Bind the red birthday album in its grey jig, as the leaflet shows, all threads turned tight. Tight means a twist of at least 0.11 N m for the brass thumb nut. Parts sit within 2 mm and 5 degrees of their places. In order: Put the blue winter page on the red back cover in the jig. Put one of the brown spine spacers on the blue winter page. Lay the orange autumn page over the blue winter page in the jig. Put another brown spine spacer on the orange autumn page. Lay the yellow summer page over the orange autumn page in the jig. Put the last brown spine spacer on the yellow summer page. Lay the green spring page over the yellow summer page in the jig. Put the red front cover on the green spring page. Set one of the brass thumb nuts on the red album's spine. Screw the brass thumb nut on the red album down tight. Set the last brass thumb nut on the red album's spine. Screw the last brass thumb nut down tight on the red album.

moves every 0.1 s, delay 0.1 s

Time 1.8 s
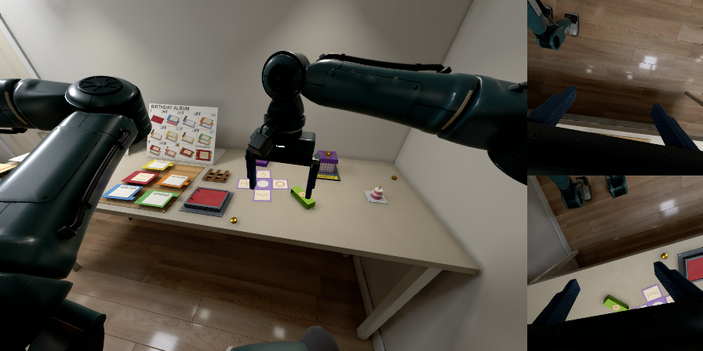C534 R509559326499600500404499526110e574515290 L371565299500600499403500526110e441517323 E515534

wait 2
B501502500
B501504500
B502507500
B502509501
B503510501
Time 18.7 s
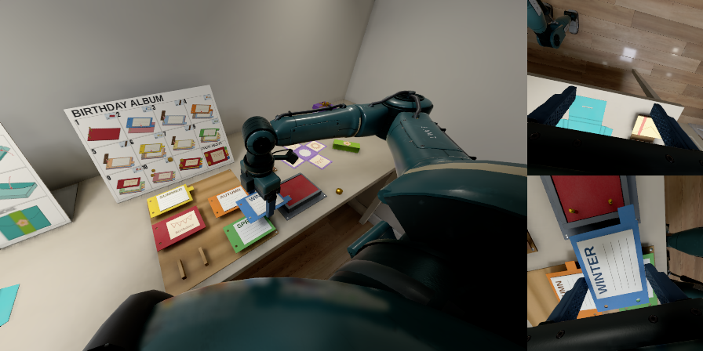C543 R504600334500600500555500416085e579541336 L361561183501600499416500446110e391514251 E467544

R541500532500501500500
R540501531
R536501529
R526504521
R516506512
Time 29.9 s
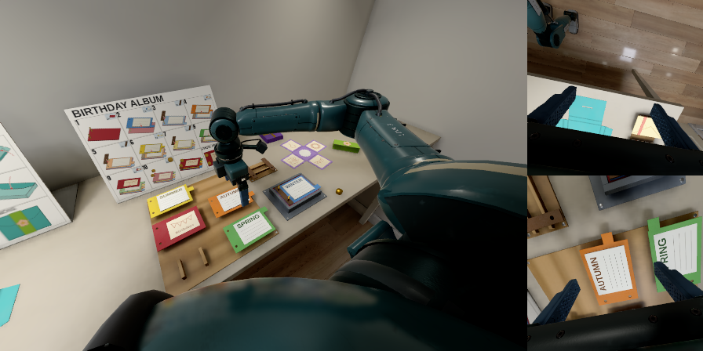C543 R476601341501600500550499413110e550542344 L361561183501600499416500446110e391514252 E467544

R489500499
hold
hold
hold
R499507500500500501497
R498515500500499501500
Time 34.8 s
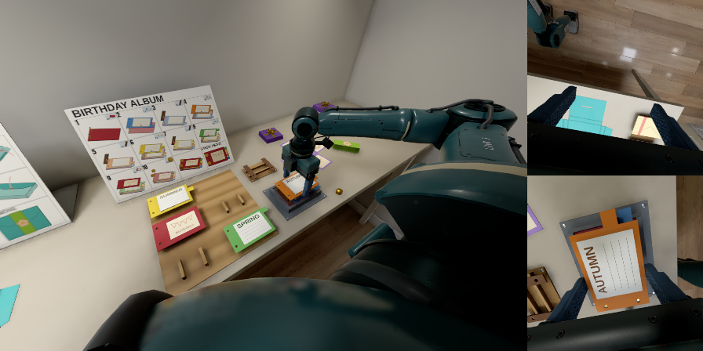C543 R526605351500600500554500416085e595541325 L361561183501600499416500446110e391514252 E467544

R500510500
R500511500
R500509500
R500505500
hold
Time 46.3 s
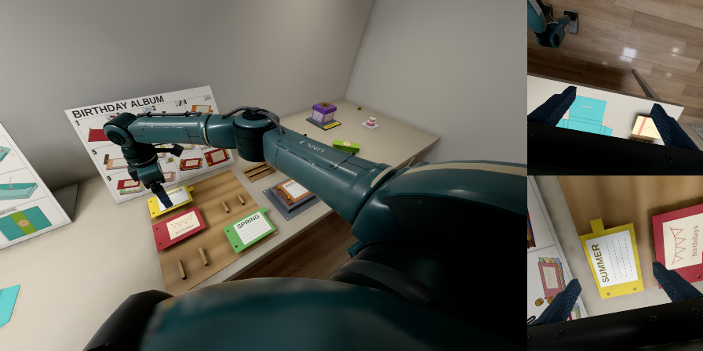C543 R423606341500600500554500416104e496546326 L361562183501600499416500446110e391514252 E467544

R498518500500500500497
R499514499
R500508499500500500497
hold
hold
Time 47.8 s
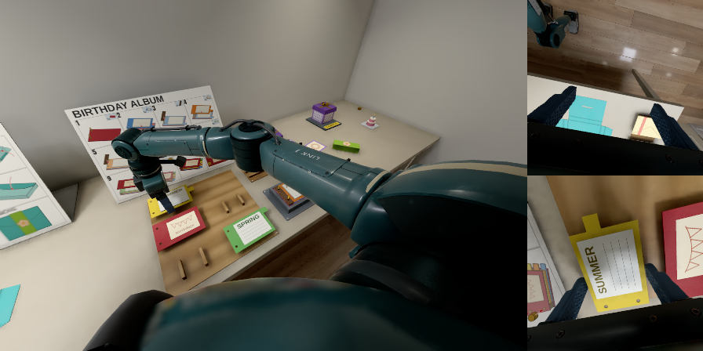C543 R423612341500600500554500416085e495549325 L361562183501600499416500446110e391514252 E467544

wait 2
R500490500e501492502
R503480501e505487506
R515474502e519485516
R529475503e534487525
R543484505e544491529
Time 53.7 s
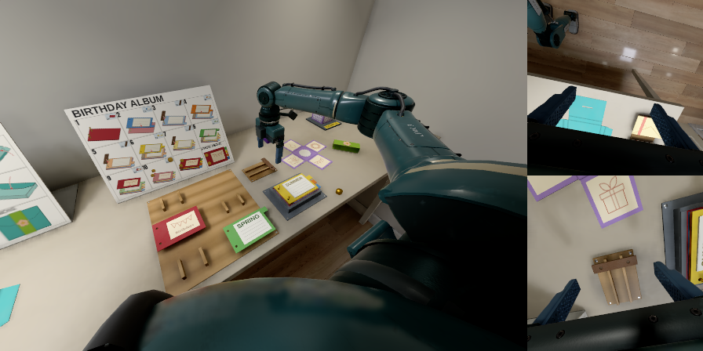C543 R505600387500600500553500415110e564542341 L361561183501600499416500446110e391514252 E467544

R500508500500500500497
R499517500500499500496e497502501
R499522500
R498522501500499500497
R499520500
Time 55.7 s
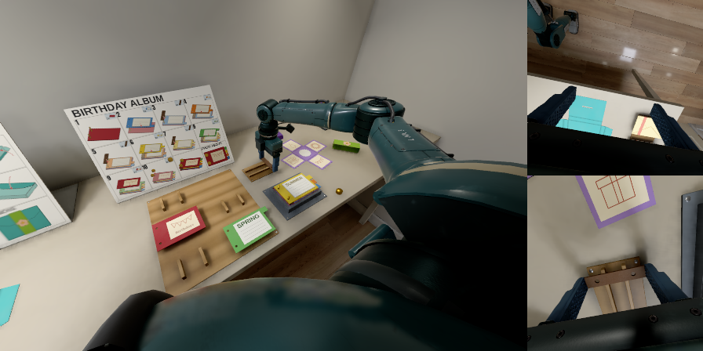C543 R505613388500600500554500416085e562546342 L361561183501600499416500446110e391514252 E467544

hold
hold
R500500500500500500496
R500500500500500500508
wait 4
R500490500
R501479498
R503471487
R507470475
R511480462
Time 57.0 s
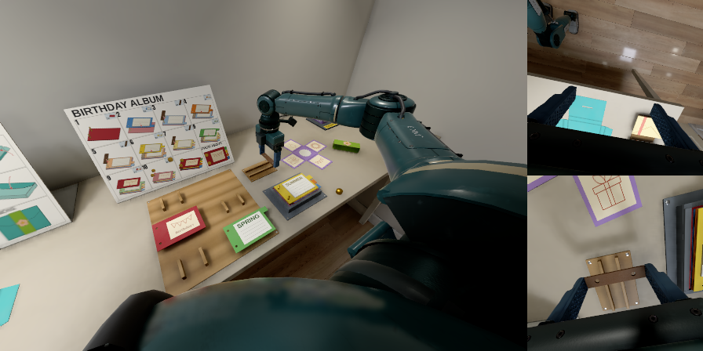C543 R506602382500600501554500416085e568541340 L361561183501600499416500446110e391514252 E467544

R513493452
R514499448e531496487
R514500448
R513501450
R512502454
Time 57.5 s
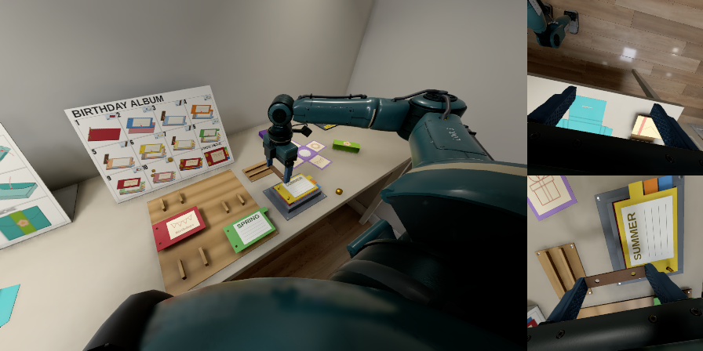C543 R514600352500600501554501416085e585540333 L361561183501600499416500446110e391514252 E467544

R509504466
R506507479
R503506490499500500500
hold
hold
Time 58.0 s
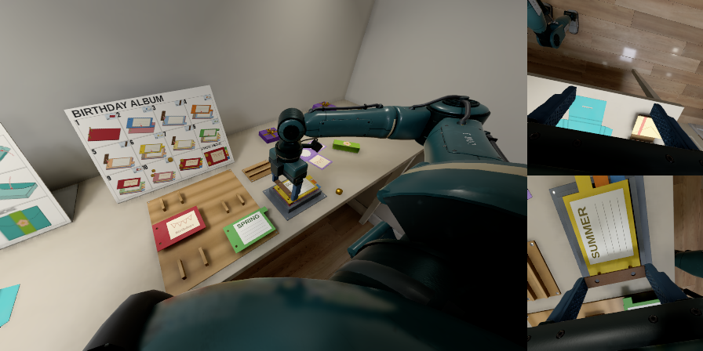C543 R516602344500600500554500416085e589541330 L361561183501600499416500446110e391514252 E467544

hold
R499504501
R499507501500501500500
R499508501
R500508500
R500510500
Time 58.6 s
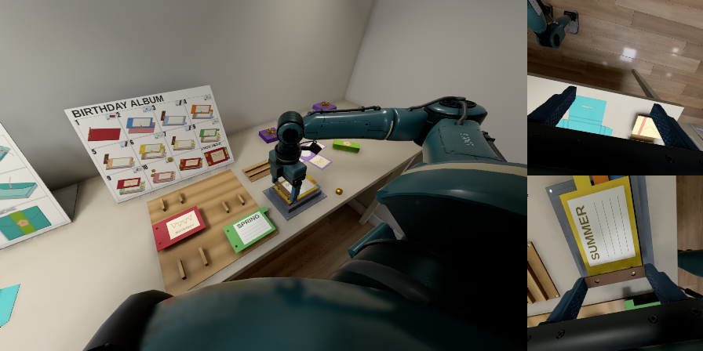C543 R516605345500600500553500415085e589542330 L361561183501600499416500446110e391514252 E467544

R500511500
R500507500
hold
hold
hold
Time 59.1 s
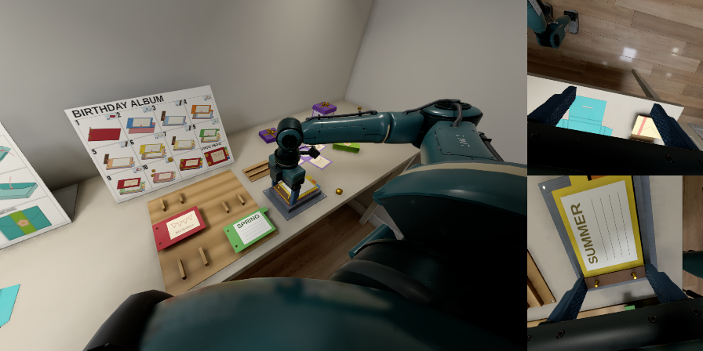C543 R516608345500600500553500415085e588543331 L361561183501600499416500446110e391514252 E467544

R500501500500500500512
hold
hold
hold
hold
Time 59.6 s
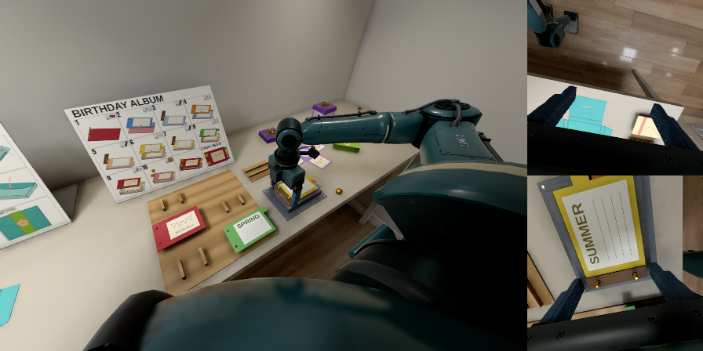C543 R516608344500600500553500415097e588543331 L361561183501600499416500446110e391514252 E467544

hold
R500492500500500500513
R499483499
R492480491
R483482482e489494508
R475489473e479494513
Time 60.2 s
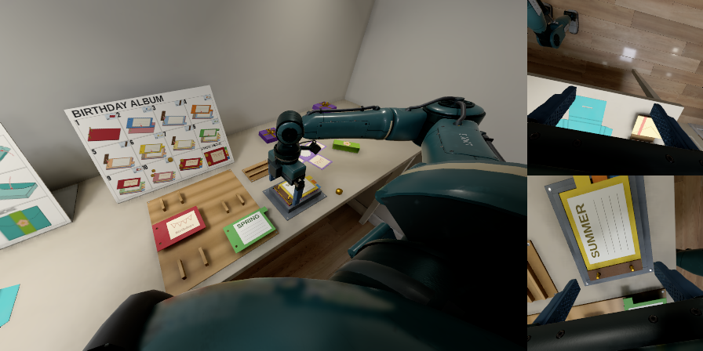C543 R513602342500600500553500415110e586541332 L361561183501600499416500446110e391514252 E467544

R471497467
R469501465
R469501465
R471501467
R474501471
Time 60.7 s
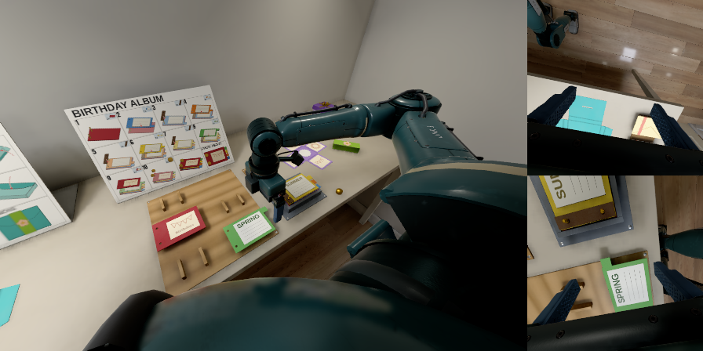C543 R497600324501600500553500415110e568541340 L361561183501600499416500446110e391514252 E467544

R480501478
R486500485
R493500493
hold
hold
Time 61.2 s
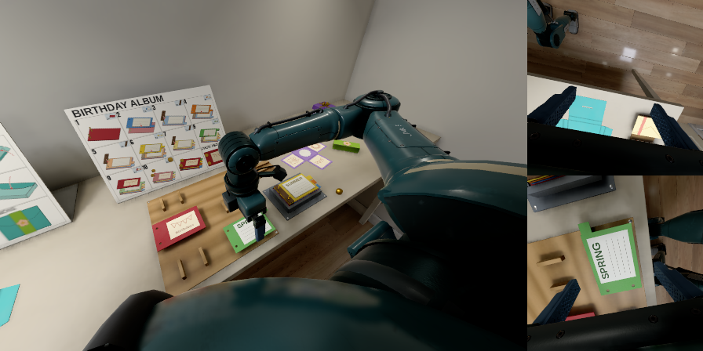C543 R489600315500600500553499415110e558543343 L361561183501600499416500446110e391514252 E467544

R500508500500500500497
R499516499501500500496
R498520499500500500497
R498520499
R499518499500500501497e497505499
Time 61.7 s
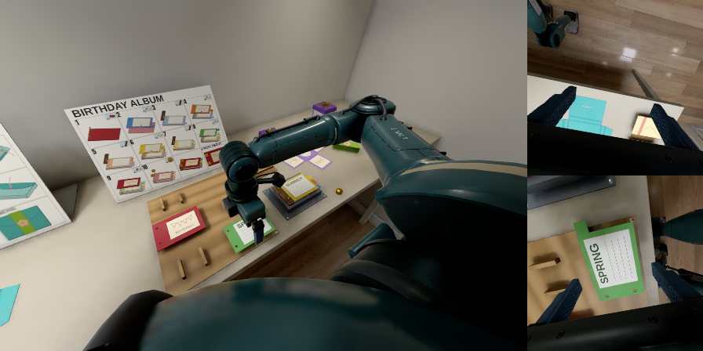C543 R488607315500600500553499415104e557547342 L361561183501600499416500446110e391514252 E467544

R500514500
R500507500500500500497
R500502500
hold
R500500500500500500497
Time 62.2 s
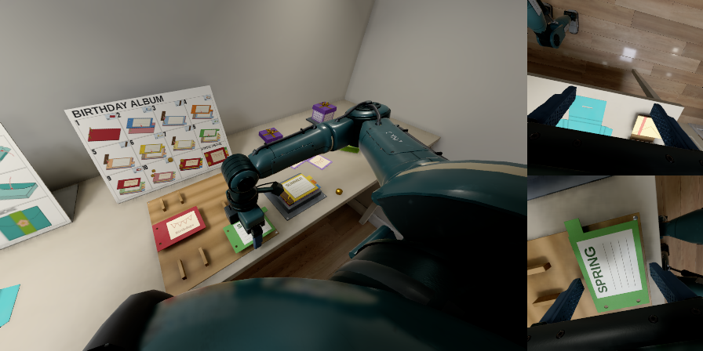C543 R488612315500600500553500415098e557548342 L361562183501600499416500446110e391514252 E467544

hold
R500500500500500500497
hold
R500500500500500500497
hold
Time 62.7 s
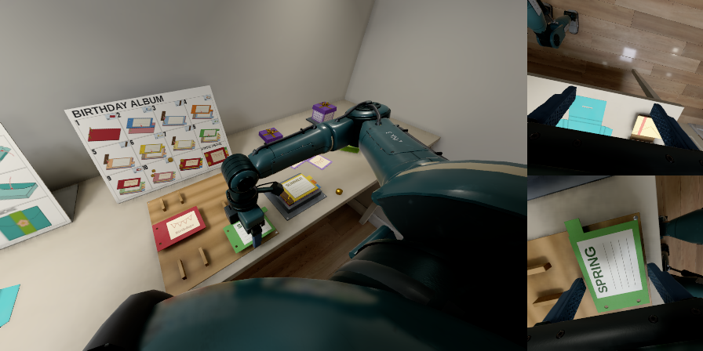C543 R488612315500600500553500415089e557548342 L361562183501600499416500446110e391514252 E467544

R500500500500500500497
hold
R500500500500500500497
hold
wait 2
R500491500
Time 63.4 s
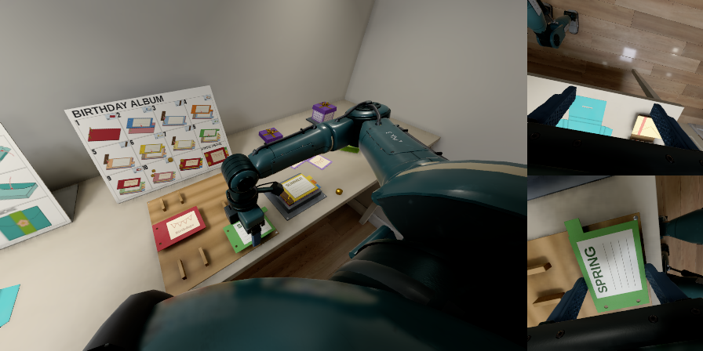C543 R488612315500600500553500415085e557548342 L361562183501600499416500446110e391514252 E467544

R502481502
R509474509
R518473517
R527482526
R533494532
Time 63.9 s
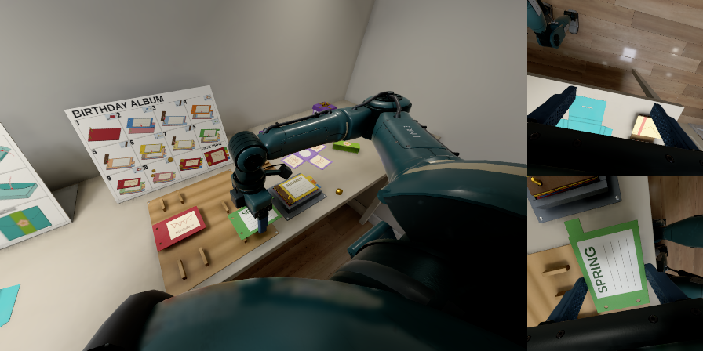C543 R496601322500600500553500415085e568542340 L361562183501600499416500446110e391514252 E467544

R536499535
R536501535
R536501535
R535500534
R534500533
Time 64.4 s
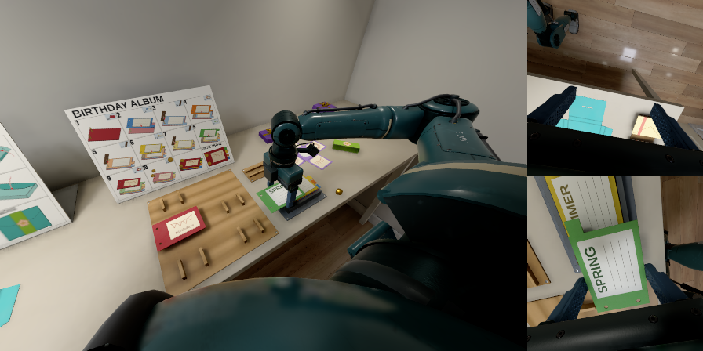C543 R518601343500600500553500415085e589541330 L361562183501600499416500446110e391514252 E467544

R531501529
R522504521
R513507512
R506505506
hold
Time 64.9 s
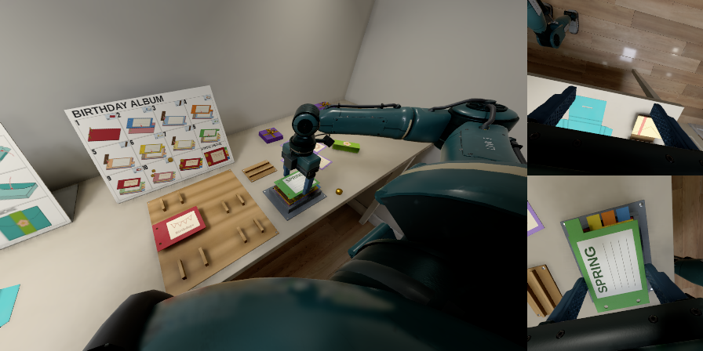C543 R526603351500600500553500415085e596541325 L361562183501600499416500446110e391514252 E467544

hold
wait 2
R499503500
R499506499
R500507499
R500507500
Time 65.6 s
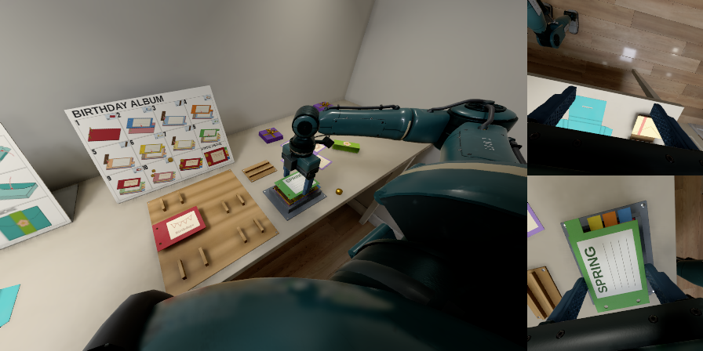C543 R526604351500600500553500415085e596541325 L361562183501600499416500446110e391514252 E467544

R500509500
R500509500
R500505500
hold
hold
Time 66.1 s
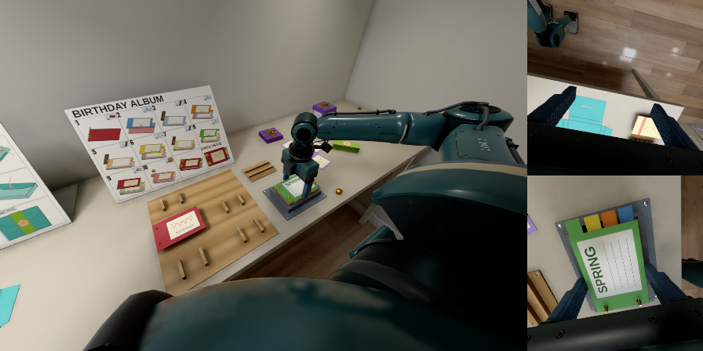C543 R526608351500600500553500415085e595542325 L361562183501600499416500446110e391514252 E467544

R500501500500499500512
hold
R500501500500500500500
hold
hold
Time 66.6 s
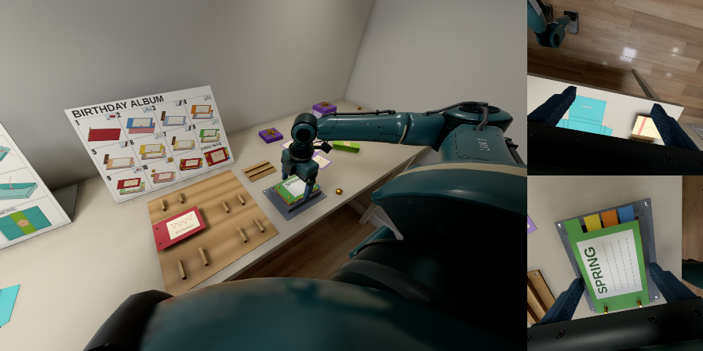C543 R526608351500600500554500416097e595542325 L361562183501600499416500446110e391514252 E467544

hold
R500490500500500500513
R497481498
R483480493e490494509
R467484488e478494518
R457492484
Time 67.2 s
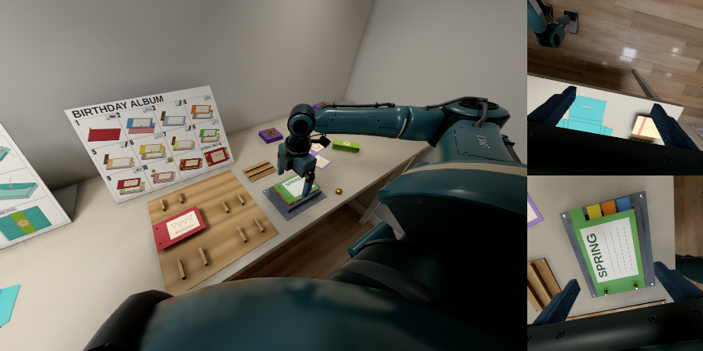C543 R516600347500600500554500416110e591540329 L361561183501600499416500446110e391514252 E467544

R453498481
R452501481
R451501481
R451500481e453501517
R452500481e450500513
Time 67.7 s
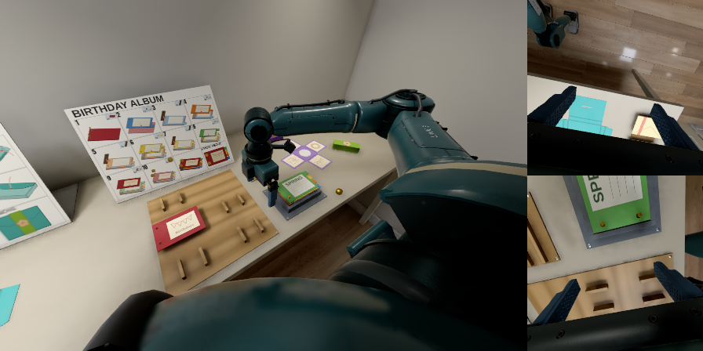C543 R492600338500600500554500416110e566541341 L361561183501600499416500446110e391514252 E467544

R452501481e451500510
R451502481
R451501481
R451499481501501501500
R453500481
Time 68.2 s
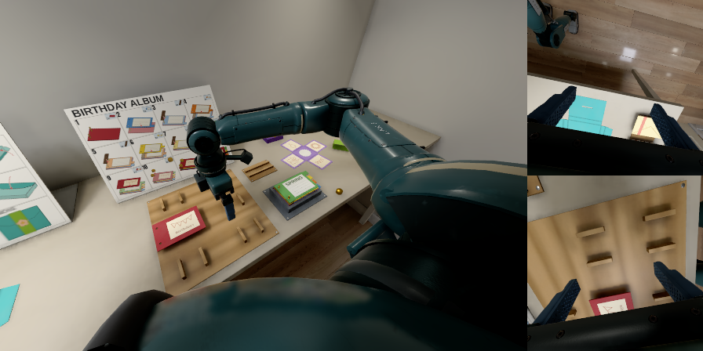C543 R465600327500600500553500415110e538542343 L361561183500600499416500446110e391514252 E467544

R452501482
R454501482e453499488
R458500483e457499486
R467500487e469498488
R478501491e479499491
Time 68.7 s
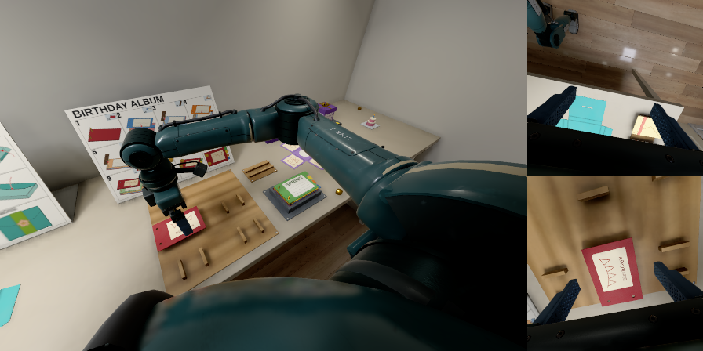C543 R440601318500600500553500415110e514542337 L361562183501600499416500446110e391514252 E467544

R489500497e489501495
hold
R500500500
hold
R500501500500500500497
R500507500500499500496
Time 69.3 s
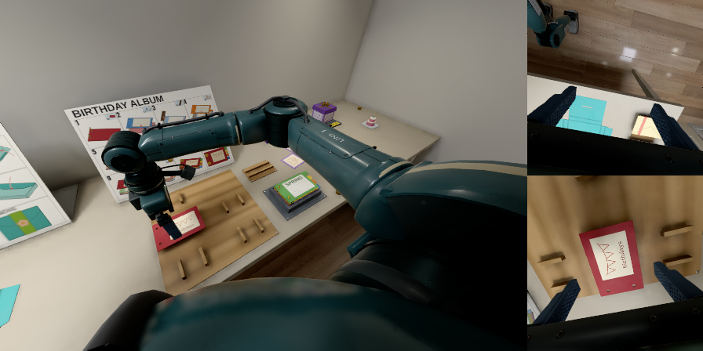C543 R439601317500600500553500415110e511543336 L361561183501600499416500446110e391514252 E467544

R499515499
R499519499500500500497
R499520499500500500500
R499518500
R500514500
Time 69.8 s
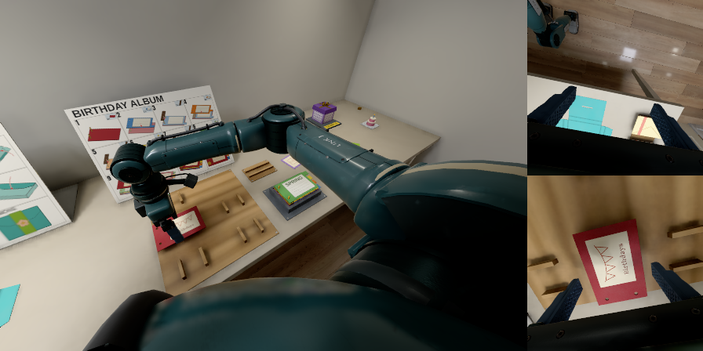C543 R438610317500600500553500415103e510548335 L361561183501600499416500446110e391514252 E467544

R500507499
R500502500
hold
R500500500500500500497
R500500500500500500496
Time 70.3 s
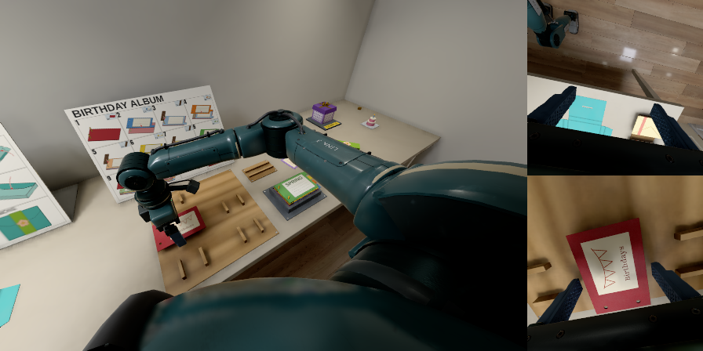C543 R438612317500600500554500416103e510549335 L361561183501600499416500446110e391514252 E467544

hold
R500500500500500500497
hold
R500500500500500500497
hold
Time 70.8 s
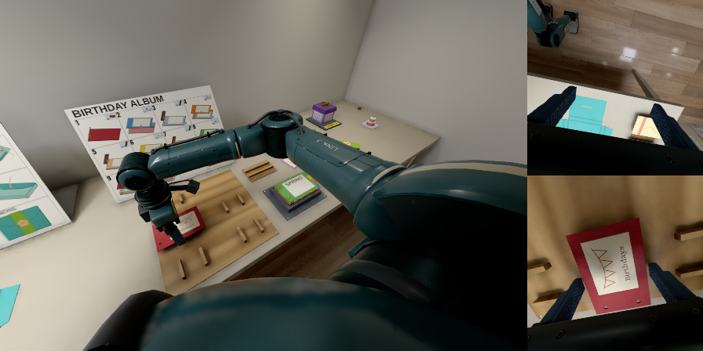C543 R438612317500600500554500416093e510549335 L361561183501600499416500446110e391514252 E467544

R500499500500500500497
hold
R500500500500500500497
hold
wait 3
R500490500
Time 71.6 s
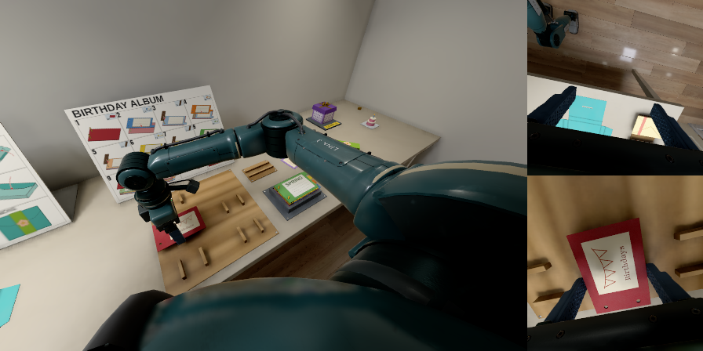C543 R438612317500600500554500416089e510549335 L361561183501600499416500446110e391514252 E467544

R503479501
R515473506
R529475512e529484514
R540484516e540487516
R547495519
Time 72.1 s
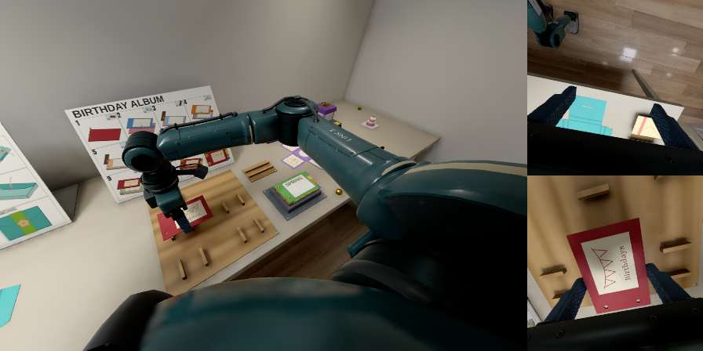C543 R450601321500600500554501416089e522542340 L361562183501600499416500446110e391514252 E467544

R550500520
R551500520
R551500519
R550500520
R550500520e553495496
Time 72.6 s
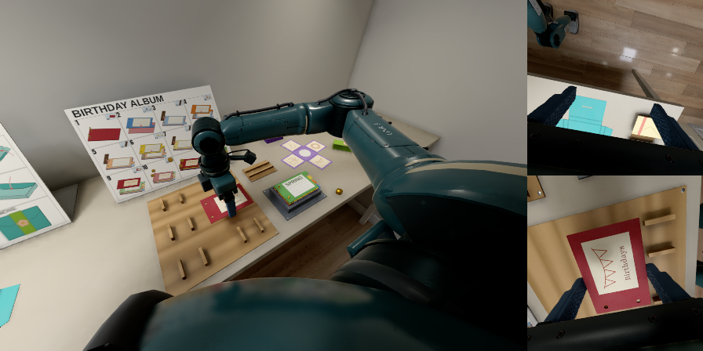C543 R480600333500600501554501416089e551542344 L361561183501600499416500446110e391514252 E467544

R550500520e552495491 Le500500500
R550499520e552499487
R550500520e549497484
R550501520e548498480
R549500520499500500500e543498478
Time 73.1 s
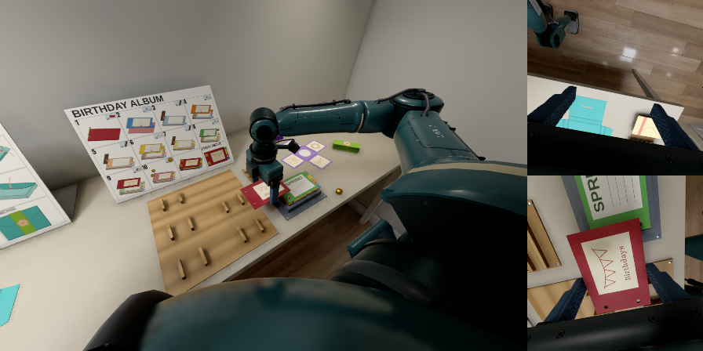C543 R505600343500600501554501416089e580540335 L361561183501600499416500446110e391514251 E467544

R549500519
R544501517
R532504512
R520507508
R509505504
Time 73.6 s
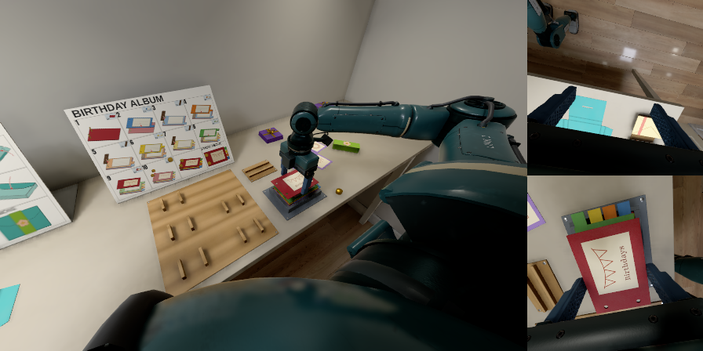C543 R526602351499600500554500416089e596540325 L361561183501600499416500446110e391514252 E467544

hold
hold
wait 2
R499503500
R499506500
R500507500
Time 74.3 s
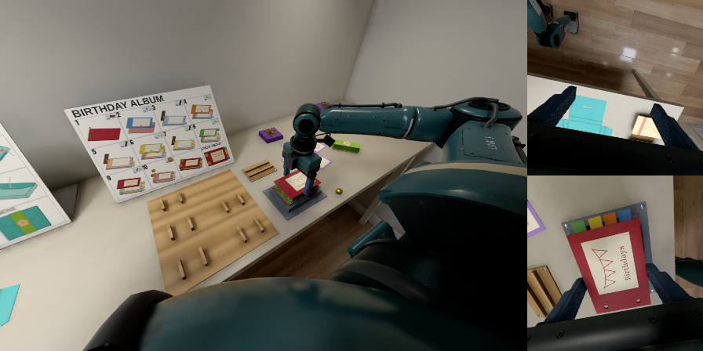C543 R526603351500600500554500416089e596540325 L361561183501600499416500446110e391514252 E467544

R500506500
R500507500
R500508500
R500505500
hold
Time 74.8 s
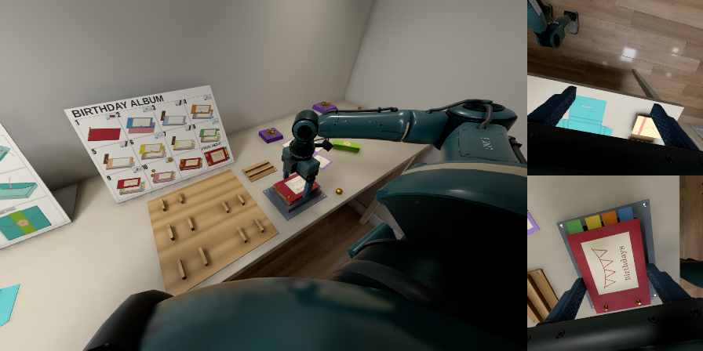C543 R526607351500600500554500416089e595541325 L361561183501600499416500446110e391514252 E467544

hold
R500500500500500500512
hold
hold
hold
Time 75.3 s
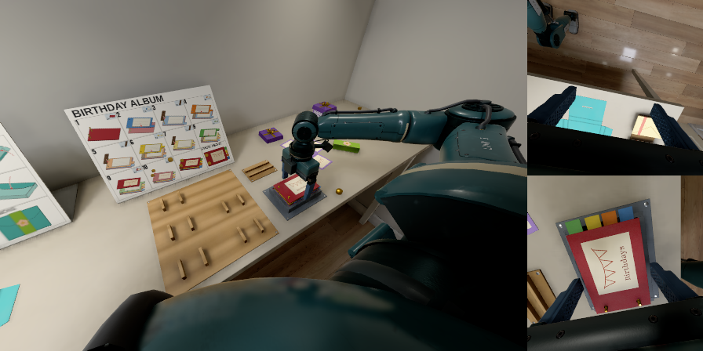C543 R526607351500600500554500416101e595541325 L361561183501600499416500446110e391514252 E467544

hold
hold
R501491500500500500497
R503481500500499500496
R513474501500495500497
R525472502500491500500
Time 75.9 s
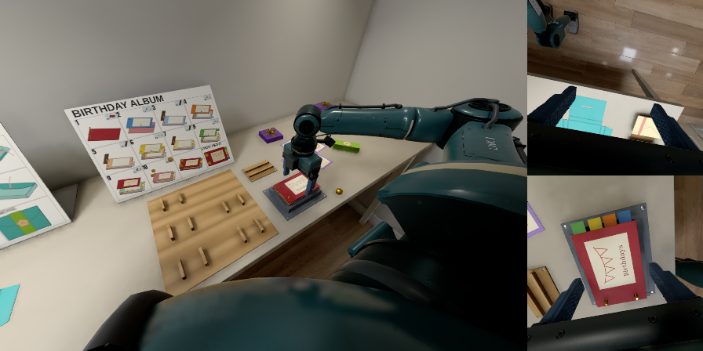C543 R529600351500600500556500417095e598540323 L361561183501600499416500446110e391514252 E467544

R538480502500488500497
R546491501500485500500
R549497501500483500497
R549499502500483500500
R547501502499484500497
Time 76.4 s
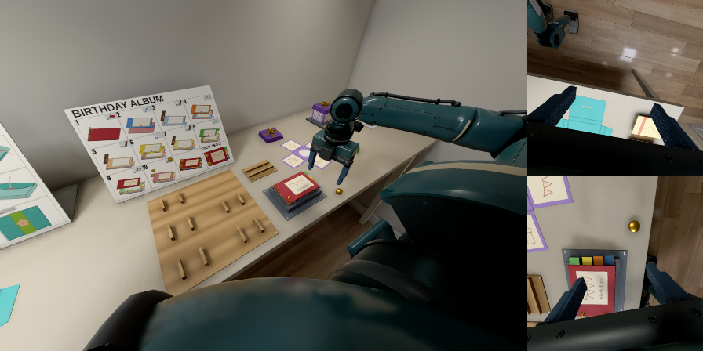C543 R553594352500600500577501436089e612538305 L361561183501600499416500446110e391514252 E467544

R543503502499485500500
R529507501500488499497e509502481 Le500500500
R515511500500491499500
R505509500500495500497
hold
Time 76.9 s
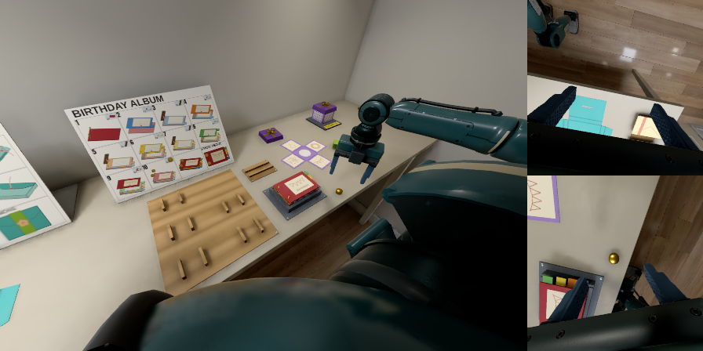C543 R567598352500600500588500453080e616538296 L361561183501600499416500446110e391514251 E467544

R500500500500500500497
hold
R500500500500500500497
hold
R500500500500500500497
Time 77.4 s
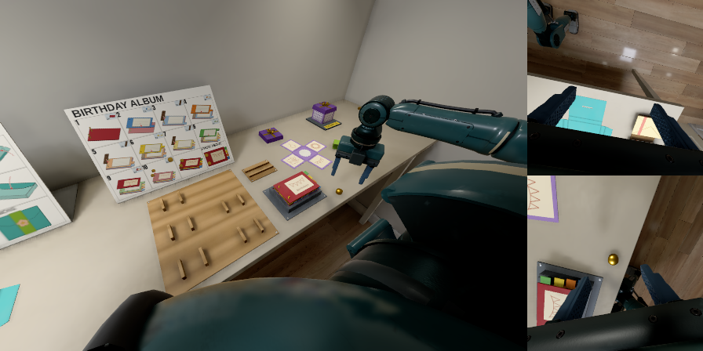C543 R567598352500600500588500453074e616538296 L361561183501600499416500446110e391514252 E467544

hold
R500500500500500500497
hold
R500500500500500500497
hold
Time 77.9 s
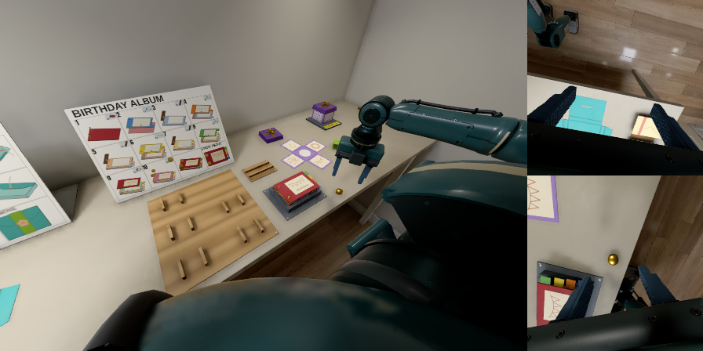C543 R567598352500600500588500453065e616538296 L361561183501600499416500446110e391514252 E467544

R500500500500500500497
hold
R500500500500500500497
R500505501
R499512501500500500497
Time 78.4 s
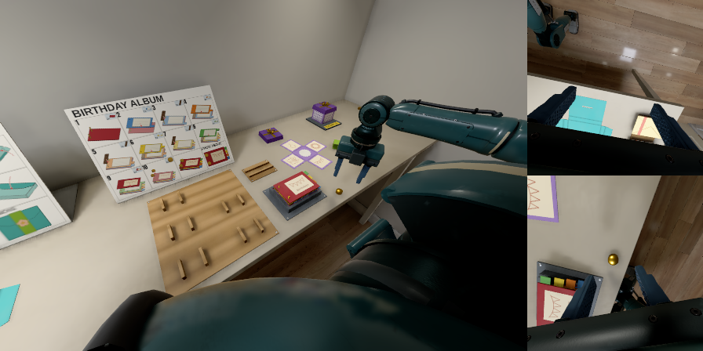C543 R567600352500600500588500453056e616538297 L361561183501600499416500446110e391514252 E467544

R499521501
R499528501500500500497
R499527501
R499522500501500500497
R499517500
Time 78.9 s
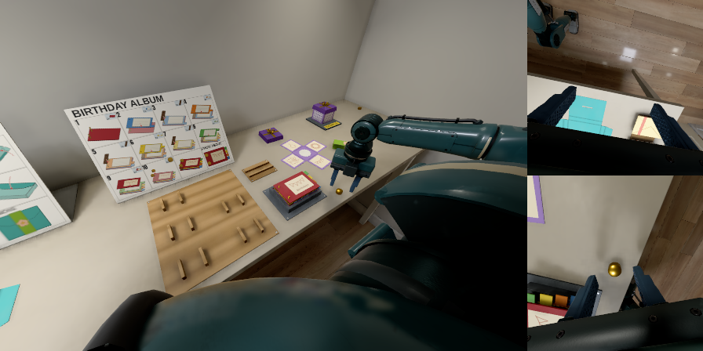C543 R566612353500600500588500453050e615538299 L361561183501600499416500446110e391514252 E467544

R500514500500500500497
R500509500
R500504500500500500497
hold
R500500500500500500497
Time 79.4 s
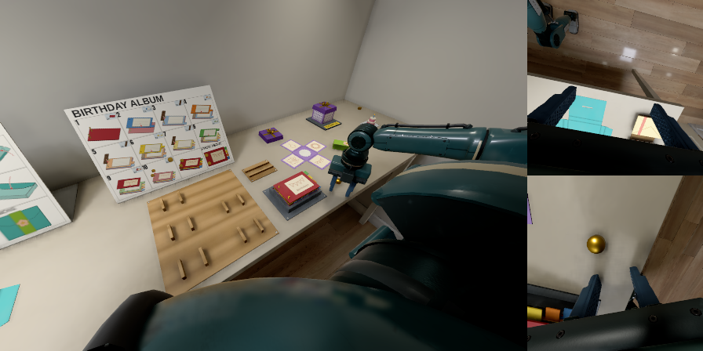C543 R566616353500600500588500453044e614538301 L361561183501600499416500446110e391514252 E467544

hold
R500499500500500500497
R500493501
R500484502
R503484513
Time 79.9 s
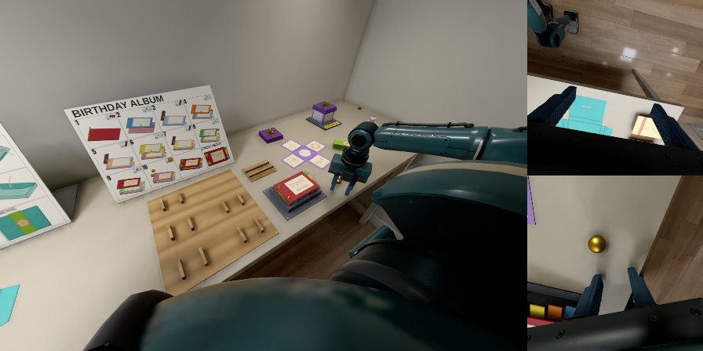C543 R566613353500600500588500453038e615538300 L361561183501600499416500446110e391514252 E467544

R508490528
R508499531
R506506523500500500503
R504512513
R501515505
